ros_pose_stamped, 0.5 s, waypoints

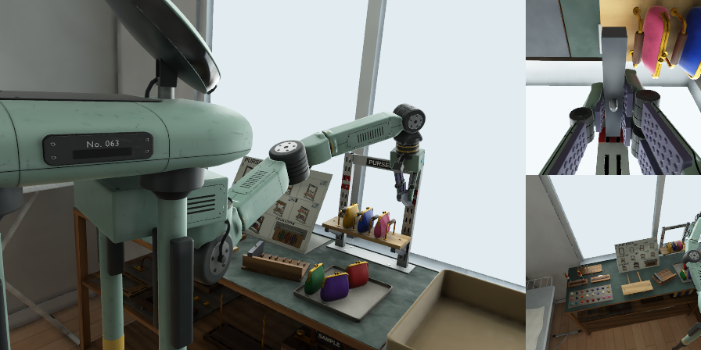R 933 -31 1047, 30 6 -95, -21 98 0, 13. Base. Camera -165 -648 1354, 63 74 -23, 77 -64 6
pose: {position: {x: 0.9334, y: -0.0313, z: 1.0471}, orientation: {x: -0.107, y: 0.982, z: 0.016, w: 0.157}}
gripper: {position: 0.0134}
base: {forward: 0.0000, left: 0.0000, turn_left: 0.000}

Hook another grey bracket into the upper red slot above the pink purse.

pose: {position: {x: 0.9476, y: -0.0280, z: 1.0479}, orientation: {x: -0.107, y: 0.982, z: 0.016, w: 0.158}}
gripper: {position: 0.0003}
base: {forward: 0.0000, left: 0.0002, turn_left: 0.000}
